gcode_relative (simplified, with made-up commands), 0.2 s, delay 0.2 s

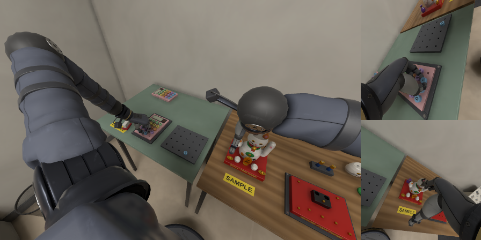R 433 85 270, 0 0 -100, 100 0 0, 96, tips 15 -12 123, 21 106 124, 4 106 125, -13 107 122, -28 104 102. L 337 534 36, 3 -1 -100, -83 55 -3, 6, tips 15 -31 124, 16 -59 125, 6 -45 63, -10 -43 56, -22 -42 51. Base. Camera 111 56 602, 53 49 -69, 67 -74 0

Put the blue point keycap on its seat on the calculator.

T2 G91 G1 X0.0 Y0.0 Z4.7 A0.0 B0.0 C0.0 S11.6
T2 M100 (thumb) -0.1 1.5 0.1
T2 M100 (index) -0.1 -2.5 0.2
